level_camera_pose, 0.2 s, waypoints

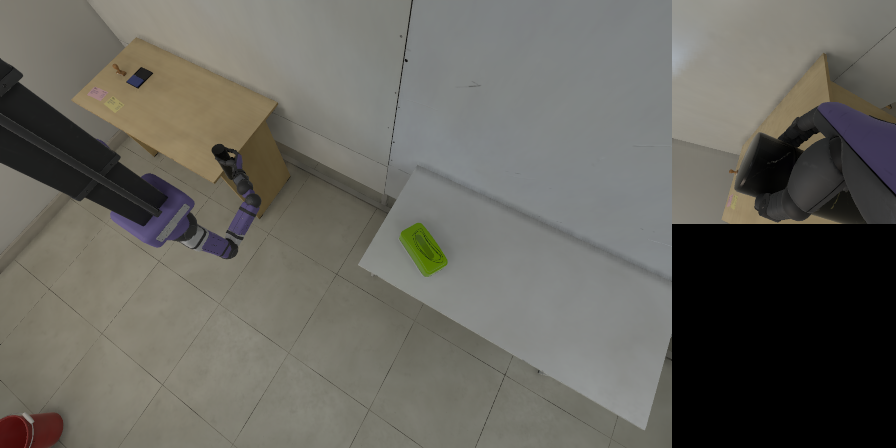R -672 1266 855, -89 -10 45, 40 31 86, 60, tips 16 7 123, 23 80 123, 7 83 123, -8 29 64, -17 31 56. Base. Camera 1440, -8 94 34, 100 8 0
R332816464411490545540531586060t500500500i500500500m500500500r500500500l500500500 B500500500

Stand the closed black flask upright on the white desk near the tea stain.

R332829464411489544539532586045t506540489i498473495m499478495r500500499l501500501
